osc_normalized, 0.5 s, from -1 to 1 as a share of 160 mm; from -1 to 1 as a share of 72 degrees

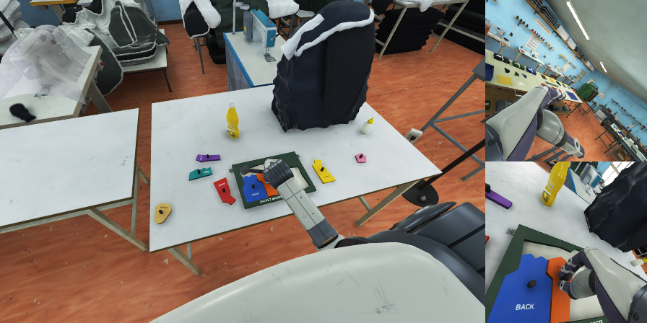R 479 -298 34, 1 0 -100, 86 -51 1, 2, tips 16 37 124, 24 54 126, 6 55 125, -10 42 58, -22 40 53. L 211 648 635, 31 94 -15, 94 -33 -12, 96, tips 15 12 123, 21 -106 124, 4 -106 125, -13 -107 122, -28 -104 102. Head -24 52. Camera 119 -30 711, 56 -25 -79, -40 -92 0

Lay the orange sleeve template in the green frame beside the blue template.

[-0.013, 0.012, -0.024, 0.000, 0.000, 0.000, 1.00, 0.000, 0.000, 0.000, 0.000, 0.000, 0.000, 0.000, 0.000, 0.000, 0.000, 0.000, 0.000, 0.000, 0.000, 0.000, 0.000, 0.000, 0.000, 0.000, 0.000, 0.000, -1.00, 0.000, 0.000, 0.000, 0.000, 0.000, 0.000, 0.000, 0.000, 0.000, 0.000, 0.000, 0.000, 0.000, 0.000, 0.000, 0.000, 0.000]
